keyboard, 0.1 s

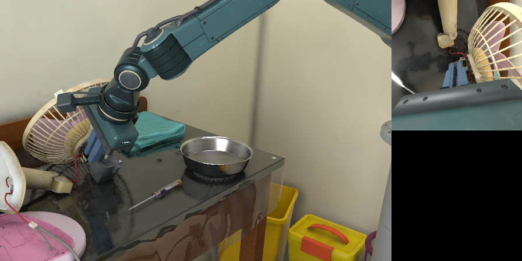R -172 354 812, -40 82 41, -50 -57 65, 6. Camera 426, 1 35 94, 100 -4 0

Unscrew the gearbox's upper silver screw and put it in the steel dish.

> e1
